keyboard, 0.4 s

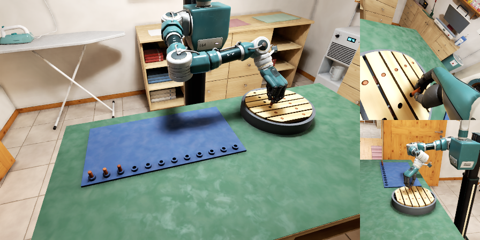R 376 480 754, 0 100 0, 64 0 -77, 4, tips 15 37 124, 24 57 126, 6 54 125, -10 41 61, -21 40 55. Base. Camera 586, -2 61 79, 100 4 0

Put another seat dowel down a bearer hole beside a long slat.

> a1 f9 w1 x4
